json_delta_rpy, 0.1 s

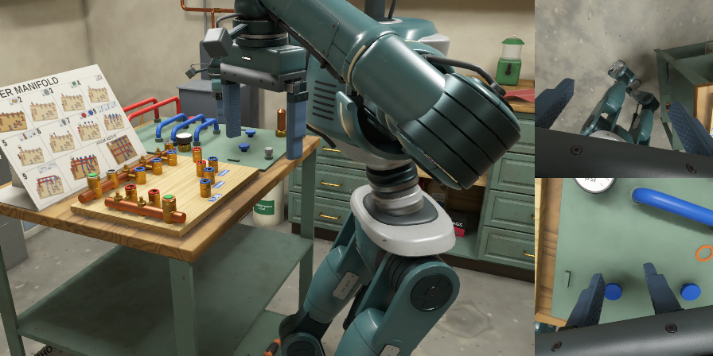R 300 -565 968, 0 1 -100, 0 -100 -1, 45. L 270 309 1186, 0 1 -100, 58 -82 0, 110. Base. Camera 340 953 1399, -11 -92 -39, -99 12 0

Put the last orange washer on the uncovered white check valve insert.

{"right": {"position": {"x": -5.8, "y": -22.5, "z": -4.8}, "rotation": {"roll": -0.1, "pitch": 0.3, "yaw": -0.9}}}
